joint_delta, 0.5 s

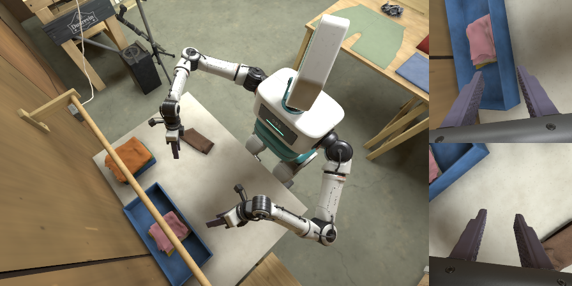R joints 109 56 -98 99 101 -75 -98, 529 -237 183, 25 23 -94, -59 -74 -34, 43. L joints 64 36 -45 107 58 -86 -42, 583 120 194, 56 -32 -76, -81 -1 -59, 53. Torso joints 292. Base. Camera 611 214 1152, -24 -35 -91, -78 62 -4

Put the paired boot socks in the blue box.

R482606513526528417231508 L450586556593570516489514 B500500500
